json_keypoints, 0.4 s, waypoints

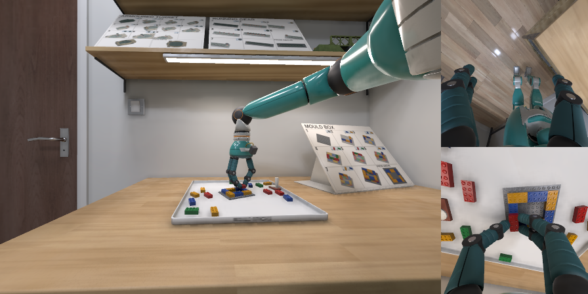R 468 -489 36, 0 2 -100, 35 94 2, 13, tips 0 -16 145, 12 13 147, -12 14 147. L 470 156 219, 0 0 -100, 0 -100 0, 126, tips 0 75 145, 12 -74 147, -12 -74 147. Base. Head -46 0. Camera 158 -65 161, 70 -72 0, -72 -70 0
{"right": {"points": [467.8, -491.5, 155.7, 462.2, -504.7, 35.4, 473.8, -474.2, 36.0], "thumb": [0.0, -16.0, 145.4], "index": [11.5, 13.4, 146.5], "middle": [-11.5, 13.9, 147.1]}, "left": {"points": [470.1, 155.6, 339.0, 470.1, 82.6, 219.0, 470.0, 228.7, 219.0], "thumb": [0.0, 75.1, 145.4], "index": [11.5, -74.1, 146.5], "middle": [-11.5, -74.1, 146.5]}, "base": [0.0, 0.0, 0.000], "head": [-0.800, -0.001]}

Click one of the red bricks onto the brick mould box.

{"right": {"points": [467.9, -492.3, 156.1, 464.6, -499.6, 35.9, 471.7, -480.9, 36.2], "thumb": [0.0, -12.9, 144.3], "index": [11.5, 11.4, 145.5], "middle": [-11.5, 11.5, 146.4]}, "left": {"points": [470.0, 155.8, 339.1, 470.1, 82.6, 219.2, 469.9, 228.7, 219.1]}, "head": [-0.798, -0.001]}
